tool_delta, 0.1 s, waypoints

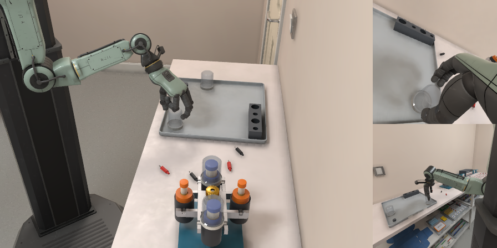R -38 808 1207, 0 100 0, 83 0 -55, 64, tips 20 14 148, 30 97 150, 8 97 149, -13 49 79. Base. Camera 883, 0 58 81, 100 0 0

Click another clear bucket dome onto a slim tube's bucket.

R500500500500500500487t500507500i500493500m500493500r500500500 B500500500
